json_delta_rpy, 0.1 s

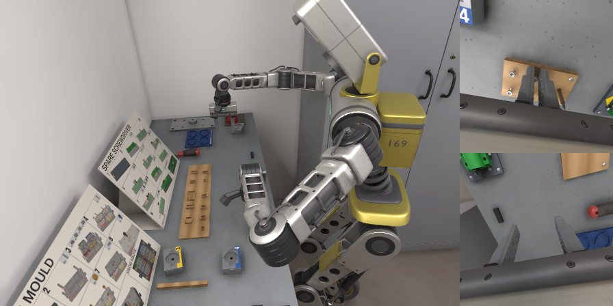R 523 -221 151, 0 0 -100, 96 30 0, 54. L 318 191 27, 0 1 -100, 30 -95 -1, 8. Base. Camera 148 900 758, 26 -81 -52, -96 -27 -7

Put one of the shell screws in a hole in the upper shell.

{"left": {"position": {"x": -0.1, "y": 0.0, "z": 12.1}, "grip": 0.06}}
